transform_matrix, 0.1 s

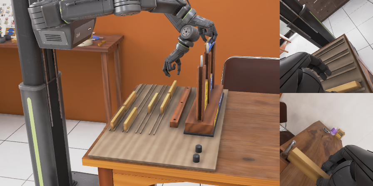R 630 103 1059, 24 2 -97, 97 -1 24, 6, tips 14 28 105, 19 47 106, 6 47 105, -9 36 47, -18 35 43. L 450 236 862, 12 0 -99, 92 37 11, 30, tips 12 -18 105, 20 -61 105, 5 -61 105, -8 -34 55, -18 -33 50. Base. Camera 828 -1475 1479, -28 88 -38, 96 29 -3
right matrix: 0.009 0.970 0.244 0.630 1.000 -0.014 0.018 0.103 0.021 0.244 -0.970 1.059; gripper: 0.006; thumb: 0.014 0.028 0.105; index: 0.019 0.047 0.106; middle: 0.006 0.047 0.105; ring: -0.009 0.036 0.047; little: -0.018 0.035 0.043
left matrix: -0.366 0.923 0.119 0.450 0.930 0.369 -0.003 0.236 -0.046 0.110 -0.993 0.862; gripper: 0.030; thumb: 0.012 -0.018 0.105; index: 0.020 -0.061 0.105; middle: 0.005 -0.061 0.105; ring: -0.008 -0.034 0.055; little: -0.018 -0.033 0.050
base: 0.000 0.000 0.000

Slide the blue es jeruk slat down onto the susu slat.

right matrix: 0.011 0.981 0.194 0.627 1.000 -0.014 0.017 0.103 0.020 0.193 -0.981 1.056; gripper: 0.000; thumb: 0.016 0.045 0.098; index: 0.018 0.037 0.102; middle: 0.005 0.041 0.102; ring: -0.009 0.037 0.047
left matrix: -0.366 0.923 0.119 0.450 0.930 0.369 -0.002 0.236 -0.045 0.110 -0.993 0.862; gripper: 0.031; thumb: 0.012 -0.017 0.105
